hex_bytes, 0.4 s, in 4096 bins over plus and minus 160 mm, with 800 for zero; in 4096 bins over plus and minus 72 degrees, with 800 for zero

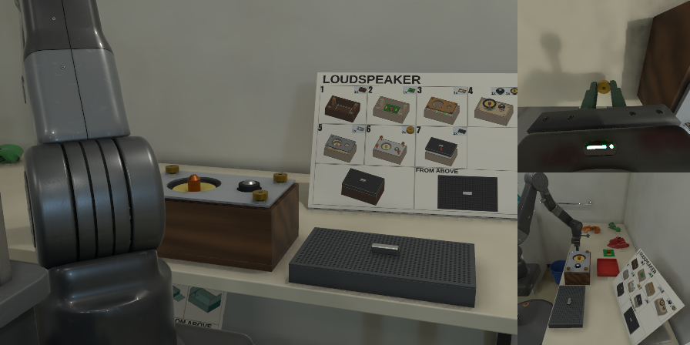R -295 329 979, 0 100 0, 97 0 -24, 23. Base. Camera 381, 0 26 97, 100 1 0

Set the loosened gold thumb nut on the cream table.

81B7BE89B7F97FB875FFF800800800
